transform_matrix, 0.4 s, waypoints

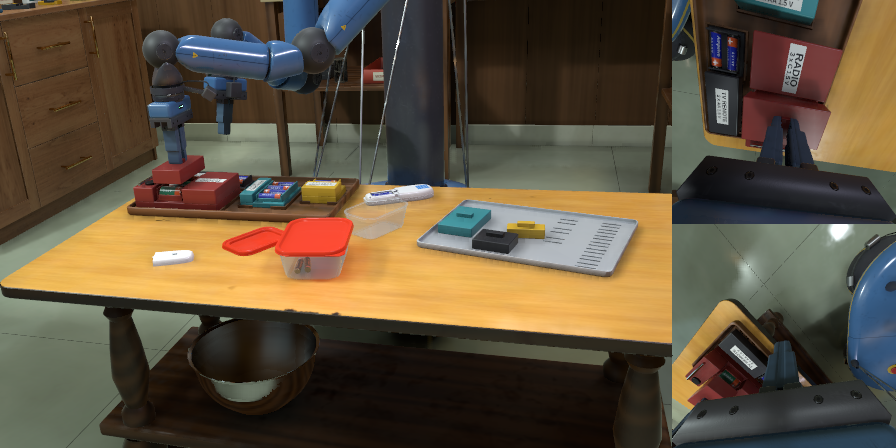R 409 -146 105, 21 4 -98, -98 0 -21, 0. L 621 -14 108, 0 0 -100, 86 51 0, 11. Base. Camera 1379 1317 505, -62 -69 -36, -73 68 -6
right matrix: 0.004 -0.978 0.207 0.409 -0.999 0.004 0.039 -0.146 -0.039 -0.207 -0.978 0.105; gripper: 0.000
left matrix: -0.507 0.862 0.000 0.621 0.862 0.507 -0.002 -0.014 -0.002 -0.001 -1.000 0.108; gripper: 0.011
base: 0.000 0.000 0.000

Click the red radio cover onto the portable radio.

right matrix: 0.004 -0.978 0.207 0.409 -0.999 0.004 0.040 -0.145 -0.040 -0.207 -0.978 0.106
left matrix: -0.508 0.861 0.000 0.622 0.861 0.508 -0.003 -0.016 -0.002 -0.001 -1.000 0.100; gripper: 0.000
